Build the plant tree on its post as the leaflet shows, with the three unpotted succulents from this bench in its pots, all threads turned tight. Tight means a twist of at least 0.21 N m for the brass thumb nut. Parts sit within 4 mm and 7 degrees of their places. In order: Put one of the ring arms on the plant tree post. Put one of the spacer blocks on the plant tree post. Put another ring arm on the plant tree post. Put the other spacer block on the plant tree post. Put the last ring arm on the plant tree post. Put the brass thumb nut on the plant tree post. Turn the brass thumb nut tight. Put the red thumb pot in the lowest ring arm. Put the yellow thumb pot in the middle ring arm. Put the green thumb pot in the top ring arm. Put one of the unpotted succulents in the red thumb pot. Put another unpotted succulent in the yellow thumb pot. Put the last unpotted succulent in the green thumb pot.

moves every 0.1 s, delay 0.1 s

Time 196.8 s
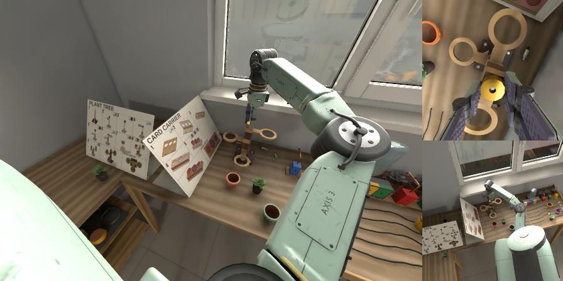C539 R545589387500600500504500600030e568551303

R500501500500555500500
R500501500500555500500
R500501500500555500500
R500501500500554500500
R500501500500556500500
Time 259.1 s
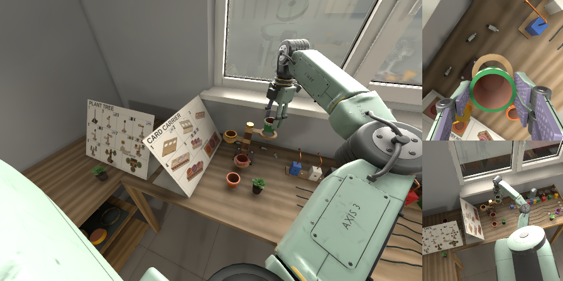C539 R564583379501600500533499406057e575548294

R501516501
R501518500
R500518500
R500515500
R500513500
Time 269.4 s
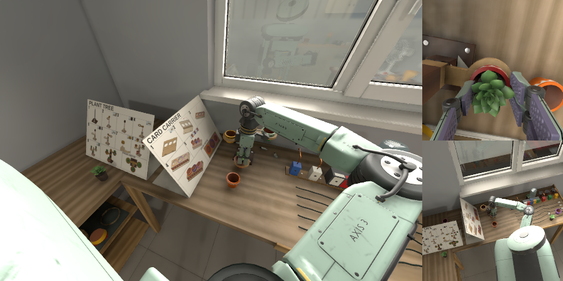C539 R537623365501600500482501402048e584560288

hold
hold
hold
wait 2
R500496501
R499491501
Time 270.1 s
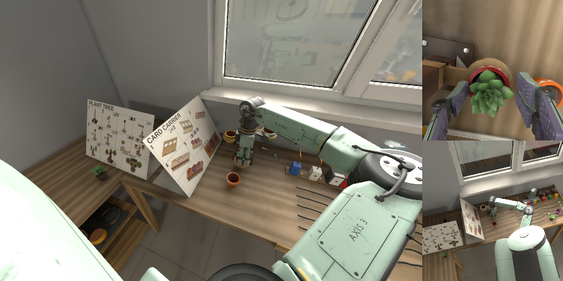C539 R537623365501600500482500402064e584560288

R497484500
R494477500
R487471501
R479468502500500501516
R470466503
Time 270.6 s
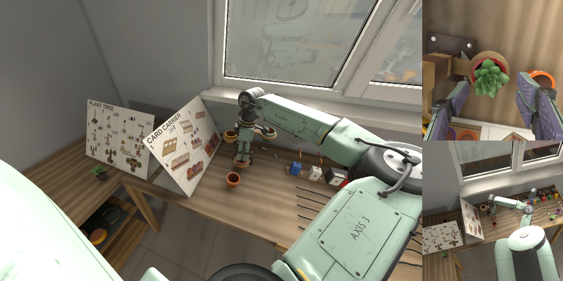C539 R534613365501600500482500402064e582555289

R463465503500499500500
R459466503e477484519
R458465504
R458466504
R457466504
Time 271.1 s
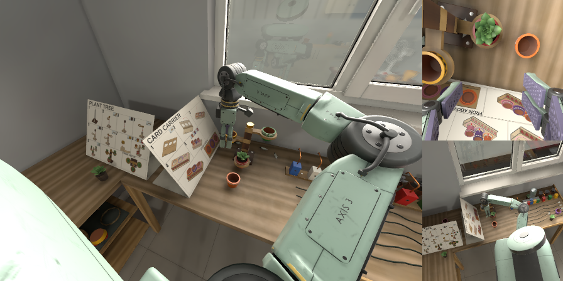C539 R515594367500600500483500401080e571546297

R458466503500499500500
R457466503500498501500
R456469502500497501500
R453473500500495500500
R452480497500491500500
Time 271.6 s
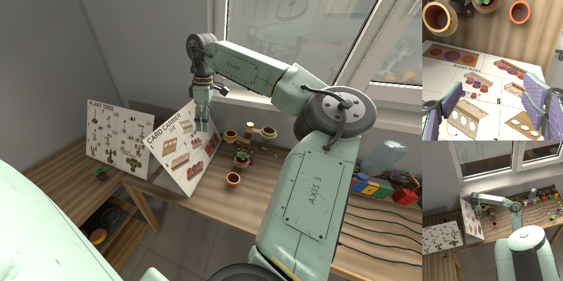C539 R491576368500600500485500401080e553537306

R449484494501488501500
R448488493501486501500
R446489491500485501500
R446490491500484501500
R447491491500484501500e460503511
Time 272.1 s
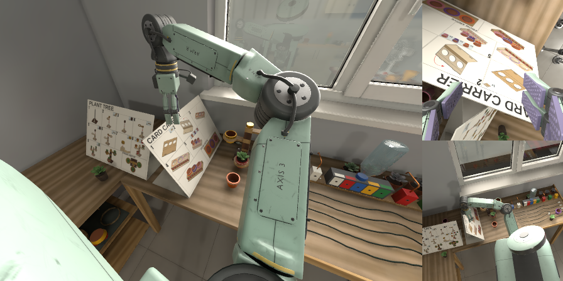C539 R464568365499600500507500400080e533534313

R448496491500486501500
R449503492500488501500
R452513492500491501500
R454522493501493501500
R456530493501495500500
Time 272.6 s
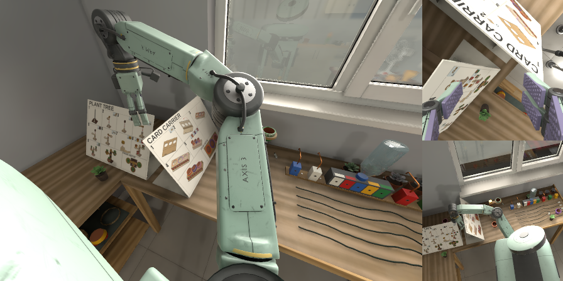C539 R434569359498600499532499405080e508537319

R458533493501496500500
R459534493500497500500
R458534493500497500500
R458535493501497500500
R458535493501497500500
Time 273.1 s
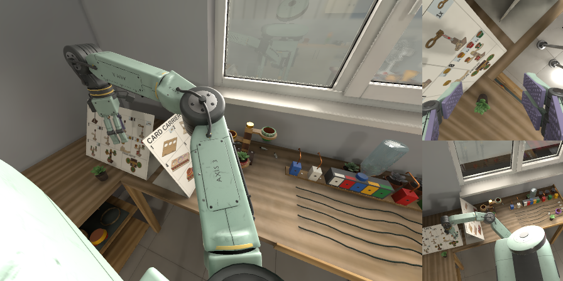C539 R413585356499600499538499408080e494544320

R458535494501497500500
R457535493501496500500
R457535493501496500500
R459534494501497500500
R463531494501498500500
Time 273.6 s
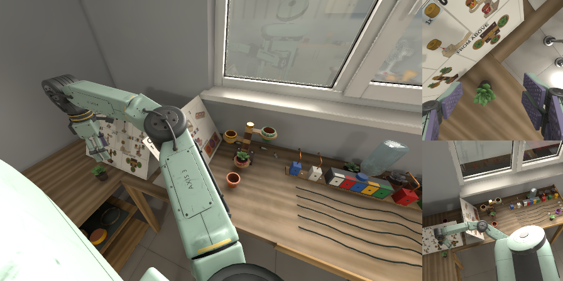C539 R391603352500600499544499410080e473555318

R467526495501498500500
R477518497501498501500
R485512498
R494505500
R498501500500500500500
